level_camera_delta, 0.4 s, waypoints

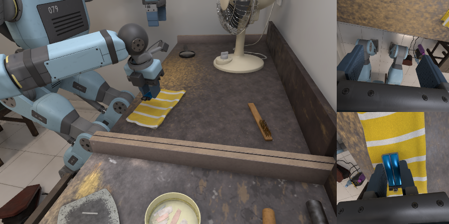R -77 296 580, 12 96 24, 89 0 -46, 25. L -53 146 875, 0 100 0, -25 0 -97, 94. Camera 357, -4 55 84, 100 8 0

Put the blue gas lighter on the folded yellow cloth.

R496537510500500500490
